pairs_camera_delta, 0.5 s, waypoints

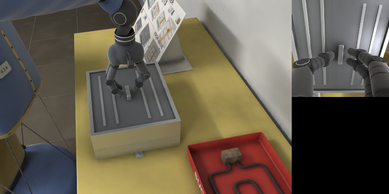R -60 -32 995, 1 76 65, -98 12 -14, 32, tips 0 -27 177, 15 27 178, -15 27 178. Camera 1580, -5 -76 -65

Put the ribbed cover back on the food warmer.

position x=+3 y=-63 z=-52 rotation rx=+1.2 ry=+9.6 rz=-11.2 grip=+28 thumb thumb_x=+0 thumb_y=-14 thumb_z=+0 index index_x=+0 index_y=+13 index_z=+0 middle middle_x=+0 middle_y=+14 middle_z=+0
